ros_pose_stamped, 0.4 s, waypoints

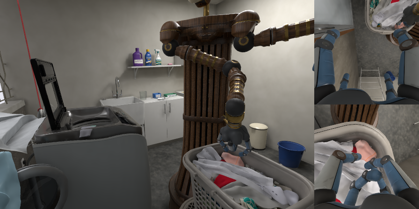R 435 192 881, -36 6 -93, 32 95 -6, 50, tips 0 -35 179, 4 0 163, 0 35 179, 26 0 113. L 590 524 1310, 0 0 -100, 0 -100 0, 195, tips 0 110 179, 110 0 179, 0 -110 179, -110 0 179. Camera 1308 103 1328, -91 -35 -22, -35 94 -4
right_pose: {position: {x: 0.4346, y: 0.1924, z: 0.8807}, orientation: {x: -0.165, y: -0.969, z: 0.001, w: 0.183}}
right_gripper: {position: 0.0498}
right_thumb: {thumb_x: 0.0000, thumb_y: -0.0348, thumb_z: 0.1787}
right_index: {index_x: 0.0041, index_y: 0.0000, index_z: 0.1627}
right_middle: {middle_x: 0.0000, middle_y: 0.0346, middle_z: 0.1787}
right_ring: {ring_x: 0.0256, ring_y: 0.0000, ring_z: 0.1132}
left_pose: {position: {x: 0.5901, y: 0.5236, z: 1.3098}, orientation: {x: 1.000, y: 0.000, z: -0.001, w: 0.000}}
left_gripper: {position: 0.1954}
left_thumb: {thumb_x: 0.0000, thumb_y: 0.1098, thumb_z: 0.1788}
left_index: {index_x: 0.1098, index_y: 0.0000, index_z: 0.1788}
left_middle: {middle_x: 0.0000, middle_y: -0.1097, middle_z: 0.1789}
left_ring: {ring_x: -0.1098, ring_y: 0.0000, ring_z: 0.1788}

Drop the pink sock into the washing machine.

right_pose: {position: {x: 0.4235, y: 0.1907, z: 0.8346}, orientation: {x: -0.180, y: -0.959, z: -0.002, w: 0.218}}
right_gripper: {position: 0.0504}
right_thumb: {thumb_x: 0.0000, thumb_y: -0.0358, thumb_z: 0.1791}
right_index: {index_x: -0.0086, index_y: 0.0000, index_z: 0.1554}
right_middle: {middle_x: 0.0000, middle_y: 0.0345, middle_z: 0.1784}
right_ring: {ring_x: 0.0254, ring_y: 0.0000, ring_z: 0.1133}
left_pose: {position: {x: 0.5898, y: 0.5236, z: 1.3097}, orientation: {x: 1.000, y: 0.000, z: 0.000, w: 0.000}}
